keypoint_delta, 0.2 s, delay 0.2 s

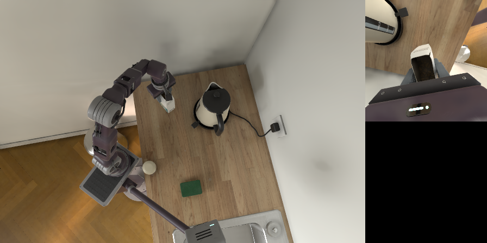R -95 981 350, -1 100 -2, -78 -2 -62, 47. Camera 1127, -1 97 23, 100 1 0

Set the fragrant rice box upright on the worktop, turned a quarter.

R571508575503500480501502525
